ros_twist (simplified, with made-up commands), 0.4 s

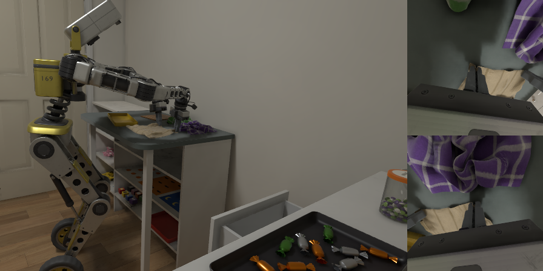R 539 -45 818, -7 16 -98, 42 -89 -18, 2. L 468 97 820, 9 -23 -97, 42 -87 24, 2. Base. Camera 191 -1490 1142, 32 92 -23, 95 -31 7

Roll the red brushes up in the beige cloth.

right_twist: {linear: {x: -0.002, y: -0.001, z: 0.010}, angular: {x: 0.02, y: -0.04, z: 0.00}}
right_gripper: {position: 0.006}
left_twist: {linear: {x: -0.003, y: 0.000, z: 0.010}, angular: {x: 0.03, y: -0.03, z: 0.00}}
left_gripper: {position: 0.000}
cmd_vel: {linear: {x: 0.000, y: 0.000}, angular: {z: 0.000}}
